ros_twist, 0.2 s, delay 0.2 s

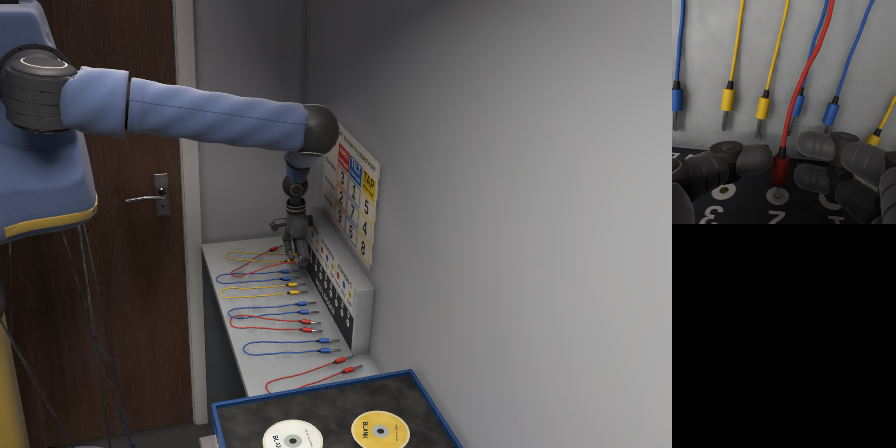R 768 -11 71, 6 -2 -100, 14 99 -1, 18, tips 0 -21 159, 15 19 160, -15 20 161. Base. Camera -64 -1661 1144, 45 77 -45, 88 -48 6

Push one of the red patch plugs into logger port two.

twist: {linear: {x: -0.006, y: 0.001, z: 0.000}, angular: {x: 0.00, y: 0.00, z: 0.00}}
gripper: {position: 0.018}
thumb: {thumb_x: 0.000, thumb_y: 0.000, thumb_z: 0.000}
index: {index_x: 0.000, index_y: 0.000, index_z: 0.000}
middle: {middle_x: 0.000, middle_y: 0.000, middle_z: 0.000}
cmd_vel: {linear: {x: 0.000, y: 0.000}, angular: {z: 0.00}}
